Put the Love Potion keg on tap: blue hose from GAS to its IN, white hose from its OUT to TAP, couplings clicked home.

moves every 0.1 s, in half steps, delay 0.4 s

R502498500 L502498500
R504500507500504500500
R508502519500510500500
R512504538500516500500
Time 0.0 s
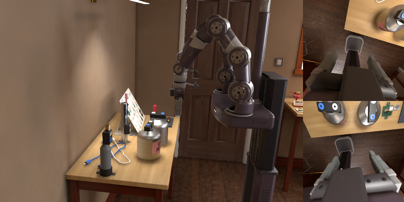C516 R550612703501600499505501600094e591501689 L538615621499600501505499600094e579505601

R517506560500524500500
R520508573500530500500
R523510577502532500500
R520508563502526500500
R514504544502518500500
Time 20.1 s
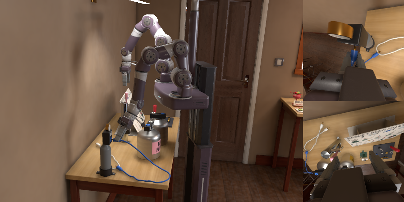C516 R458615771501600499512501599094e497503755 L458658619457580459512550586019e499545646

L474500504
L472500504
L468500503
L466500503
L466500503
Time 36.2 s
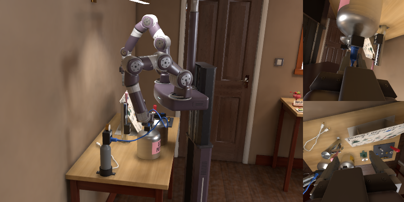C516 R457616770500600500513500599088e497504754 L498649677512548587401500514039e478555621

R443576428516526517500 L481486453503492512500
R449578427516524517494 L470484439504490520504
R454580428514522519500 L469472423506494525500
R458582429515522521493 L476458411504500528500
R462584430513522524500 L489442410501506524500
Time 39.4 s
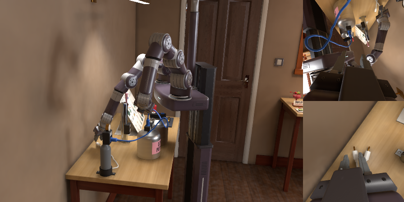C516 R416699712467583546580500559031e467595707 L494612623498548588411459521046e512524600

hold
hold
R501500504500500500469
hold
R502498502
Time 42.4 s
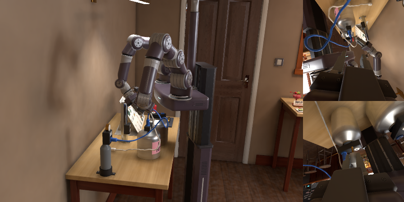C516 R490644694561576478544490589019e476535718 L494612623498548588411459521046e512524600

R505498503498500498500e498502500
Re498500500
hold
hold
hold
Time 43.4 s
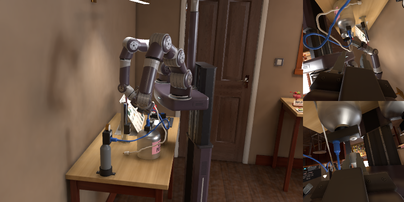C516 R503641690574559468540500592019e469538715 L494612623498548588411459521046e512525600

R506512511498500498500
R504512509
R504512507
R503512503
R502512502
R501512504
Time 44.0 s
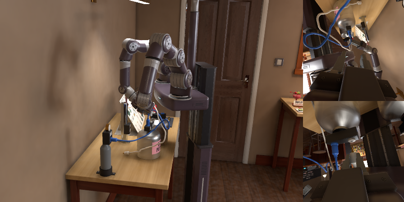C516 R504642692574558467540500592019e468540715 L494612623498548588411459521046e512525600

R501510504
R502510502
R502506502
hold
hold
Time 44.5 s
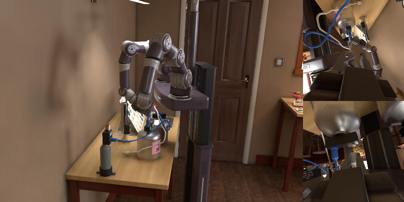C516 R504647692575558467540500592019e467544715 L494612623498548588411459521046e512525600

hold
hold
R501504504
R501512504
R503514503
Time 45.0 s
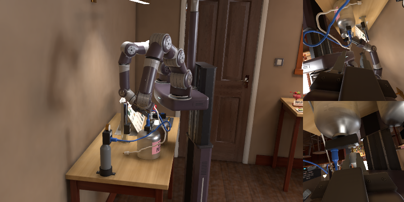C516 R504648692575558467540500592019e466545715 L494612623498548588411459521046e512525600

R503516503
R503518503
R503518503
R502520502
R502522502
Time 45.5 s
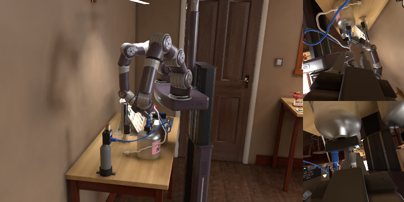C516 R504650692575558467540500592019e465547715 L494612623498548588411459521046e512525600

hold
hold
L501498504
hold
R503504503
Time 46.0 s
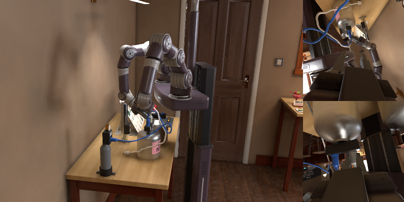C516 R504652692576556467540500592019e464551714 L494612623498548588411459521046e512525600

R503498503
R503496503
hold
L503498503
hold
R501496504500500502523
hold
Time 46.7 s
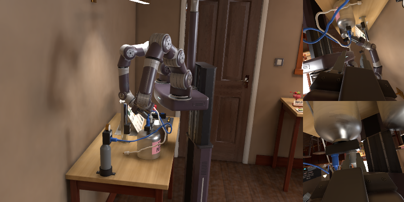C516 R504652692575558467540500592019e465550714 L494612623498548588411459521046e512525601

hold
R500498502
R498498502
R489490506
R478482513
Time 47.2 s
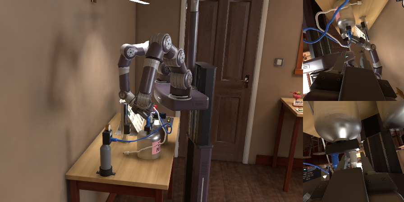C516 R504652692574559467540500592042e465549714 L494612623498548588411459521046e512524600

R472480514
R470486513503502503500
R458504505509504512500
R443524500515506523504
R425544494522508534500
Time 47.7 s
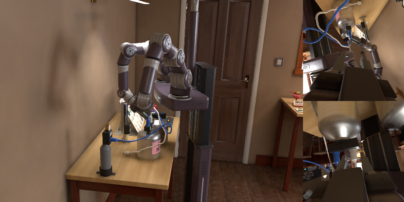C516 R501649694574559467540500592042e465547716 L494612623498548588411459521046e512525600

R412558489526510543500
R412572482527512547500
R422584478525514548500
R441592474524514544500
R463598469523512538500
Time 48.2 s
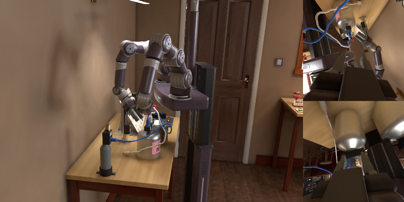C516 R487653694562573471544497590046e464544717 L494612624498548588411459521046e512525600

R480596465517510533500
R491586467512510528500
R495564479507508521500
R497544488503506514500
R499522496
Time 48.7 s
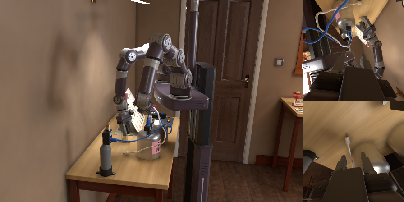C516 R468680686524596489556496583046e466554704 L494612623498548588411459521046e512525600

R502506500
hold
hold
hold
hold
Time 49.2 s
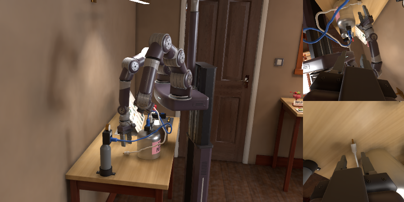C516 R467693682510599493561499580046e471568695 L494612623498548588411459521046e512524601

R503530505498502500500
R506562507498504500500
R508564507
R505550503
R504532501
R502518502
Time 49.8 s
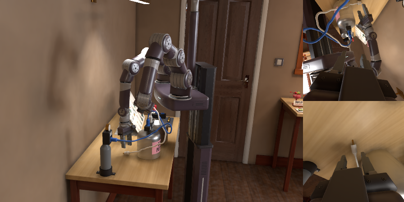C516 R467698682510599492561500579046e471570696 L494612623498548588411459521046e512525600

hold
R500502502
hold
R502498502500500500460
R502498502500500500460
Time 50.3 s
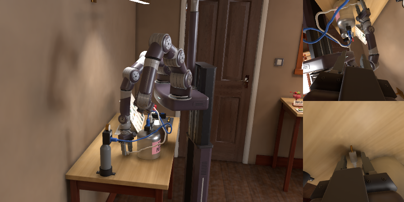C516 R468708682510599492562500579046e472582696 L494612623498548588411459521046e512525600

R502498502500500500462
hold
hold
hold
R494482511500498500500
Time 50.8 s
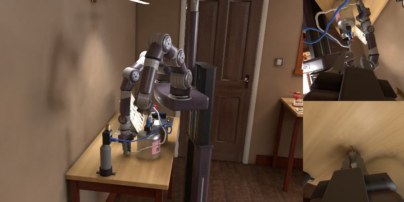C516 R468708682510599492562500578019e472583696 L494612623498548588411459521046e512525600

R485462524500492500500
R479438544502482502500
R479422564505472503500
R491414580507462503500
R509416590509456504500
R537426594510454508500
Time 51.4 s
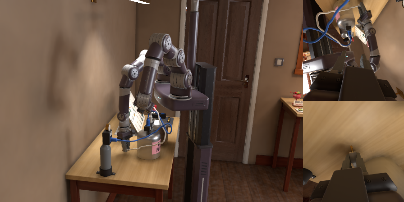C516 R466704684510599492560500580019e470579697 L494612623498548588411459521046e512525600

R561442591510456510500
R577470581514466515500
R585498571518476518500
R569528565526484525500
R546546562531492528500e544570437 Le502500500
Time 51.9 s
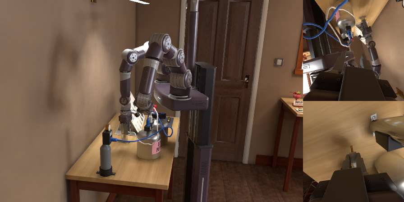C516 R466683704507600500529498596019e469556709 L494612623498548588411459521046e512525600

R522546555526498525500e532574450 Le500500500
R506534544518502518500e516560470 Le498500500
R500518527510502510500
R500506510
hold
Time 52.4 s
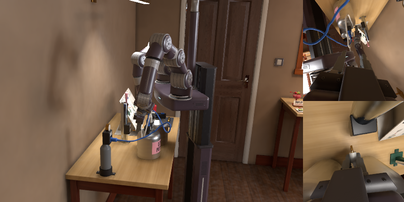C516 R483684723486597519511482598019e483560704 L494612623498548588411459521046e512525600

hold
hold
hold
hold
hold
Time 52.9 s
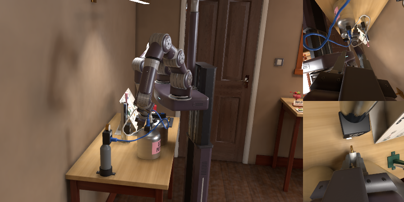C516 R483689729478593528514474596019e485568700 L494612624498548588411459521046e512525600

hold
hold
hold
hold
R496498511
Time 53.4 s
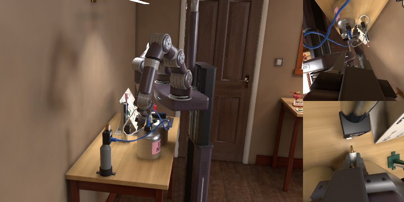C516 R483689728478593528514474596019e485568700 L494612623498548588411459521046e512525600

R492498518
R489500517
R488500513
R490498508
R489498506
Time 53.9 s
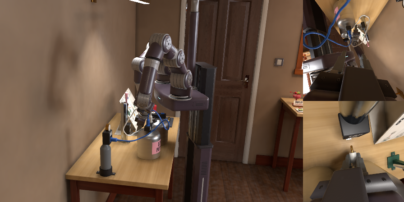C516 R483689729478593528514474596019e485568701 L494612623498548588411459521046e512525600

R489500505
R487500505
R487498507
R491498506
R495500503
